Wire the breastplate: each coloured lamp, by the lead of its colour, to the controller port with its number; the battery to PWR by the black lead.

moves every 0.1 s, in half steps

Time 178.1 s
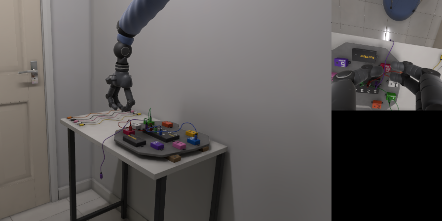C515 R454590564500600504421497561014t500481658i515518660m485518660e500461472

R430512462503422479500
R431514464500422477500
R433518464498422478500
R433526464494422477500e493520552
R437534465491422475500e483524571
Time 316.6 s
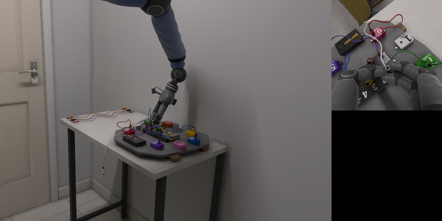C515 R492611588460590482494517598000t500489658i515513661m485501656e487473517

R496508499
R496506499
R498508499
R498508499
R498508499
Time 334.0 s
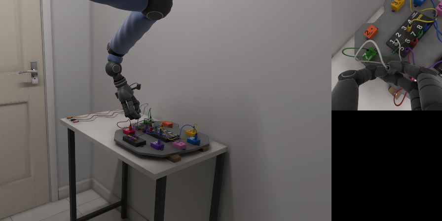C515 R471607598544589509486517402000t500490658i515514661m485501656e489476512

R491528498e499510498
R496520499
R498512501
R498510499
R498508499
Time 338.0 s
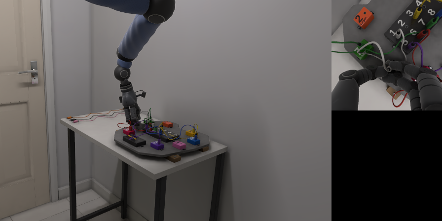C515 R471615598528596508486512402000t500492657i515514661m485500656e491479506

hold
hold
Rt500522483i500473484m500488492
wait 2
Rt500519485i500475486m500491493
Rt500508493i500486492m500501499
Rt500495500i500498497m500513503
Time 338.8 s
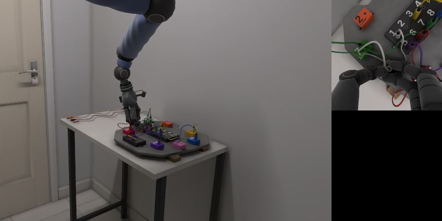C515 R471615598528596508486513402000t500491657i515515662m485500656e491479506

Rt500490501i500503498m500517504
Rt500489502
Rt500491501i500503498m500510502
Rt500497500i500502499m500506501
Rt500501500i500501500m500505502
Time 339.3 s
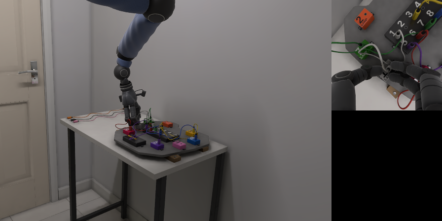C515 R471614598528596508486513402015t500479658i515518659m485516659e491479506

Rt500502500i500500501m500505502
Ri500499501
hold
hold
R492478494m500504503
R483454492
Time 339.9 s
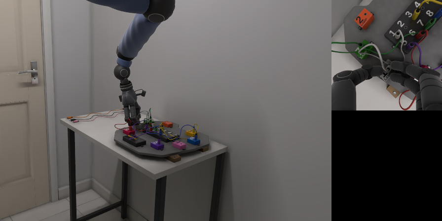C515 R471613598528596508486512402015t500481659i515518660m485519660e491478506

R461426485m500500501e510466491
R435406480501498502500m500497499e506458498
R419396482496496507500e507452502
R410400495491492515500e500452516
R398430521487486520500e484434558
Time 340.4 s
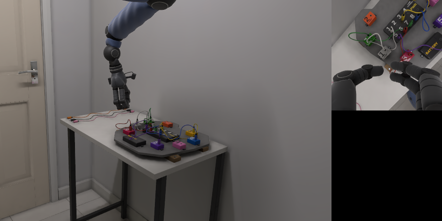C515 R455591594523597508489511401014t500481659i515517660m485518661e493467505

R386460546486484524500m500499499e469428589
R377480561486482526500e460462593
R376490562487480530500e461498580
R377494559488480532500
R380496556488480534500
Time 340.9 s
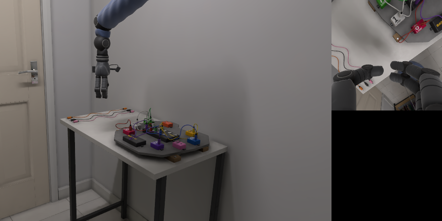C515 R428586606502600500502500400014t500481659i515517660m485518660e483459527

R381500558491478536500
R383516558493478535500
R388542554494480533500e450554563
R400566551496482532500e449564557
R421592539497484530500
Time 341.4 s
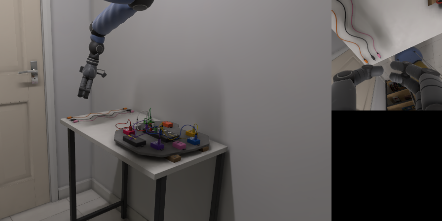C515 R396593622472595489523495403013t500481659i515517660m485518660e471470544

R441610528499486527500
R461608518500490523500e459596519
R474596511502492516500e464584514
R483572505502496508500
R488546503
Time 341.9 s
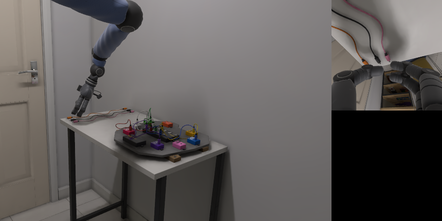C515 R385618627457589484533498406013t500481659i515517660m485518660e461490551

R494522500
R496504501
hold
hold
hold
hold
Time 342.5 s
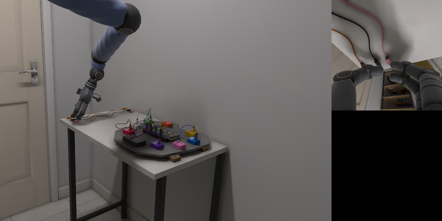C515 R385621627457589484532499405013t500481659i515517660m485518660e460491551

R498506499
R499516498500502500500
R499522498
R499520498
R498516499
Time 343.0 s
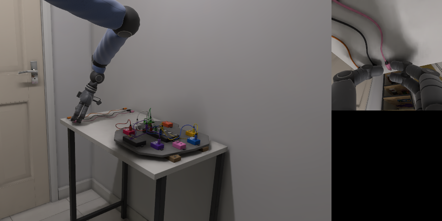C515 R385625627457589485532499405013t500481659i515517660m485518660e459494551

R499510498
R499506498
Rt500503501i500496500m500496500
Ri500496501m500495500
Rt500503501i500496501
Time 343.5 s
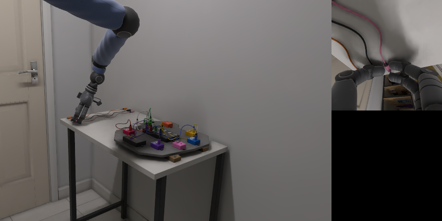C515 R385626627457589485531499405006t500485658i515514659m485514660e459495551

Rt500503501i500496501m500495500
Rt500498500i500501501m500495500
R496504499500500500500t500498500m500495500
Rt500500499i500501501m500501500
R496502499t500504499i500499501m500500499
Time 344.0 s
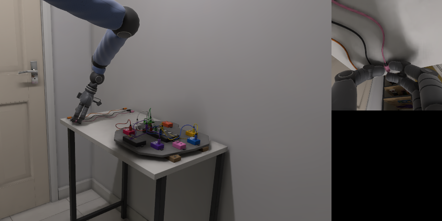C515 R385626627457589485531499405004t500484658i515513658m485509660e459495551

Rt500506497i500497500m500499498
Rt500506497i500496500m500496498
hold
Rm500498499
hold
Rt500506497
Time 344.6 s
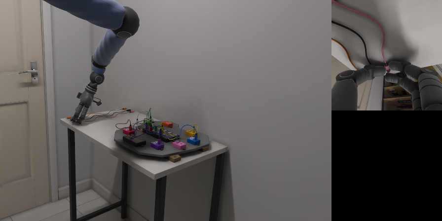C515 R385626627458589485531499405001t500486658i515514658m485507658e458495551

hold
R495500497
R492490494503500497500
R487482489511500493500
R475480477520500482500t500504498i500494499
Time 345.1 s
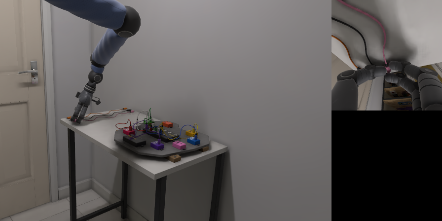C515 R385625627459590486531500405000t500488658i515514659m485506657e461494550

R464486464528500474500t500503498m500500501
R456492460535500468500i500495498m500501501
R458498459536500464500t500502499i500496498
R462506465536500464500t500503498
R463518468535500462500i500495497m500500501
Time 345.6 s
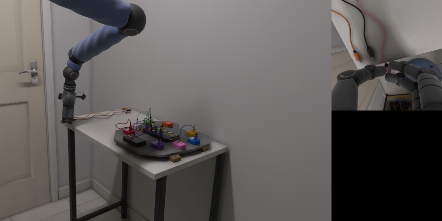C515 R377624619484598512534517407000t500488658i515513660m485507658e465492545

R471532477534500462500t500504498
R481540484528500466500t500505497i500494496m500499500
R489536490522500474500e465530524
R494526493514500484500
R497512497508500492500t500504498m500501501
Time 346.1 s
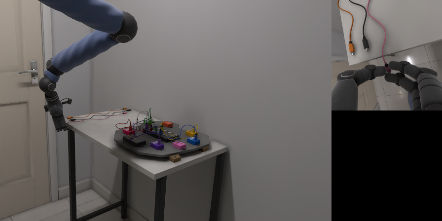C515 R372632615511592537541530414000t500488658i515513660m485506658e457500551

Rt500503498i500495497m500502501
hold
R498498501499500498500
hold
hold
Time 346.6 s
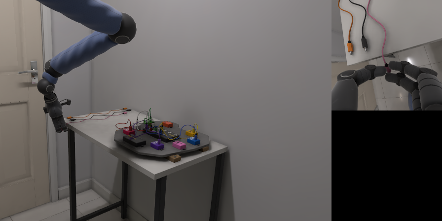C515 R372633615513592538541530414000t500488659i515513660m485507658e456501551

R498498499
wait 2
R499498498
hold
R498498499
hold
Rt500502499i500494496
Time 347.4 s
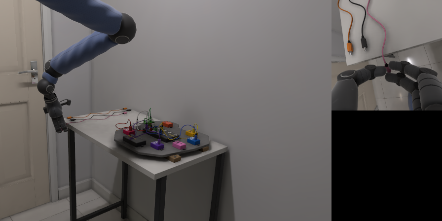C515 R372633615513592538541530414000t500488659i515513660m485507658e456501551

Ri500495497
Rt500501500i500498499
Rt500499500i500501500
Rt500498500i500502500m500502500
Rt500497500i500504500m500504500
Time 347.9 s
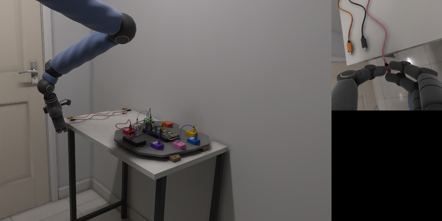C515 R372633615513592538541530414001t500487659i515514660m485508659e456501551

Rt500495500i500505500m500506500
Ri500503500m500508501
Ri500501500
Rm500504501
Rt500499500m500502501
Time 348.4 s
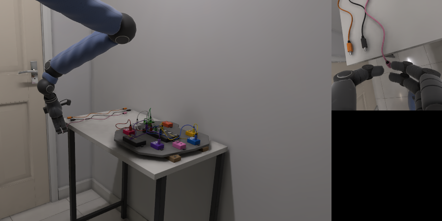C515 R372633615513592538541530414012t500482659i515518660m485516659e456501551

hold
hold
hold
R499496496491496506500
R498496494481490513500
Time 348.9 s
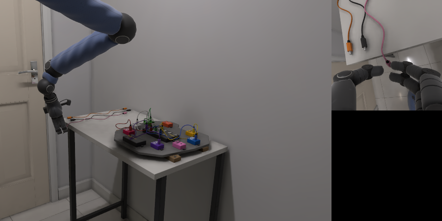C515 R372633614511593536542529414013t500481659i515518660m485517660e456500551

R500494494469484523500
R500492492462480529500
R502490491459478533500
R500492492461478533500
R499494496470484527500
